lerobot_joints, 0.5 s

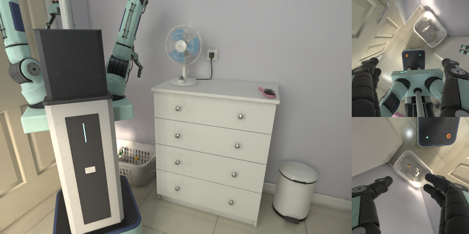R joints 12 2 -2 127 -40 54 -95, 410 -372 1002, 3 1 -100, 12 99 2, 80, tips 0 -56 177, 15 46 178, -15 46 178. L joints -46 16 -9 83 -52 116 90, 444 48 1292, 0 0 -100, 0 -100 0, 152, tips 0 92 177, 15 -91 178, -15 -91 178. Torso joints 510. Camera -1268 -13 1298, 86 -37 -35, -39 -92 0
{"right_j1.pos": 12.1, "right_j2.pos": 2.3, "right_j3.pos": -2.0, "right_j4.pos": 127.2, "right_j5.pos": -39.9, "right_j6.pos": 54.5, "right_j7.pos": -95.0, "right_grip.pos": 52, "right_thumb_x.pos": 0.0, "right_thumb_y.pos": -56.4, "right_thumb_z.pos": 176.6, "right_index_x.pos": 15.2, "right_index_y.pos": 45.9, "right_index_z.pos": 178.0, "right_middle_x.pos": -15.2, "right_middle_y.pos": 45.9, "right_middle_z.pos": 178.0, "left_j1.pos": -46.4, "left_j2.pos": 15.6, "left_j3.pos": -8.5, "left_j4.pos": 82.6, "left_j5.pos": -51.9, "left_j6.pos": 115.7, "left_j7.pos": 89.9, "left_grip.pos": 100, "left_thumb_x.pos": 0.0, "left_thumb_y.pos": 92.0, "left_thumb_z.pos": 176.6, "left_index_x.pos": 15.2, "left_index_y.pos": -90.6, "left_index_z.pos": 178.0, "left_middle_x.pos": -15.2, "left_middle_y.pos": -90.6, "left_middle_z.pos": 178.0, "t1.pos": 510.2}

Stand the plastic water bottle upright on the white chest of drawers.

{"right_j1.pos": 14.6, "right_j2.pos": 22.3, "right_j3.pos": -7.5, "right_j4.pos": 126.2, "right_j5.pos": -41.3, "right_j6.pos": 28.0, "right_j7.pos": -78.1, "right_grip.pos": 33, "right_thumb_x.pos": 0.0, "right_thumb_y.pos": -37.5, "right_thumb_z.pos": 176.7, "right_index_x.pos": 15.2, "right_index_y.pos": 34.7, "right_index_z.pos": 178.1, "right_middle_x.pos": -15.2, "right_middle_y.pos": 34.7, "right_middle_z.pos": 178.1, "left_j1.pos": -46.4, "left_j2.pos": 15.7, "left_j3.pos": -8.5, "left_j4.pos": 82.5, "left_j5.pos": -52.0, "left_j6.pos": 115.9, "left_j7.pos": 89.8, "left_grip.pos": 100, "left_thumb_x.pos": 0.0, "left_thumb_y.pos": 92.1, "left_thumb_z.pos": 176.6, "left_index_x.pos": 15.2, "left_index_y.pos": -90.6, "left_index_z.pos": 178.0, "left_middle_x.pos": -15.2, "left_middle_y.pos": -90.6, "left_middle_z.pos": 178.0, "t1.pos": 510.2}
